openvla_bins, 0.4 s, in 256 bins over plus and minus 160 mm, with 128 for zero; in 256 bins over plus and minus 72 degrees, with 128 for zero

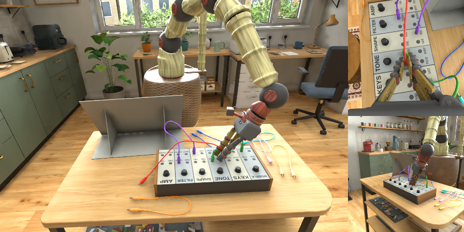R 177 145 740, -47 75 46, 9 -48 87, 10. Base. Camera 576, -4 -88 -48

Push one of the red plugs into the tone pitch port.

127 127 129 128 128 128 49 128 128 128
